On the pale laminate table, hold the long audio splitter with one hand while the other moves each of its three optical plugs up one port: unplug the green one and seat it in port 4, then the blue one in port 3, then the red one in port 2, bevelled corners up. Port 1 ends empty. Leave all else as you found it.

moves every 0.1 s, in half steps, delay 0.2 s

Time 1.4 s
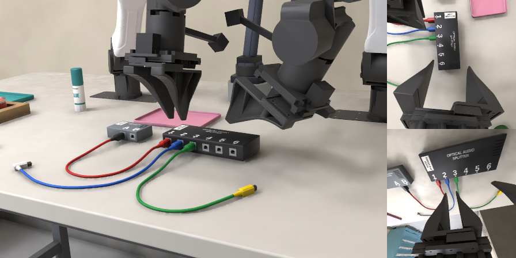C517 R491549425491598483584499446020 L516551425463588530571506571075

hold
L500510500
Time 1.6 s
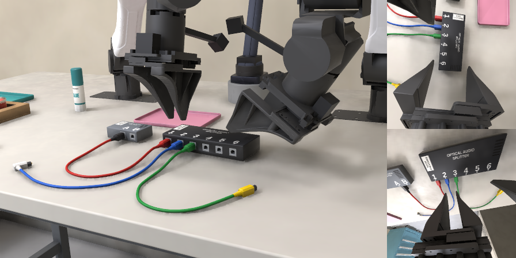C517 R491549425491598483584498446020 L516553424457584533561500580075

hold
R503506495
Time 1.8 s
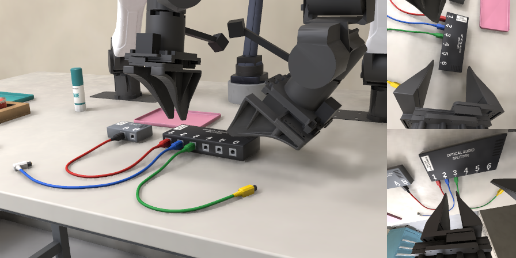C517 R491549425491598483584498446020 L515554424456583533557497582075

hold
hold
hold
